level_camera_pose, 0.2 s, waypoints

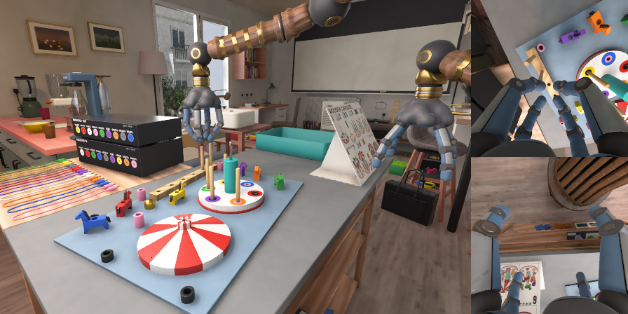R 517 215 682, 0 100 0, -100 0 -3, 195, tips 0 -110 179, 109 0 179, 0 109 179, -109 0 179. L -118 183 892, 1 100 -1, 99 -1 -16, 28, tips 0 24 179, 24 0 179, -1 -24 178, -24 0 179. Base. Camera 346, 0 28 96, 100 0 0
R629554421500600500400500497195t500500500i500500500m500500500r500500500 L471546473501600499599499484028t500500500i500500500m500500500r500500500 B500500500

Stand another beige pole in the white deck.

L467550478500600500599500485029 B499500500
